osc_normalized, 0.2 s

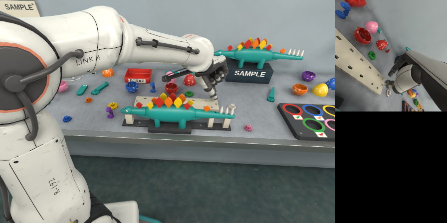R 484 -429 55, -2 -47 -88, 97 -23 9, 5, tips 21 47 176, 22 86 178, 8 61 105, -14 57 94, -30 55 84. Base. Camera -119 -170 491, 75 -10 -65, -12 -99 1

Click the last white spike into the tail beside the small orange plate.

[0.002, 0.001, -0.018, 0.000, 0.000, 0.000, 0.93, 0.000, 0.000, 0.000, 0.000, 0.000, 0.000, 0.000, 0.000, 0.000, 0.000, 0.000, 0.000, 0.000, 0.000, 0.000, 0.000, 0.000, 0.000]
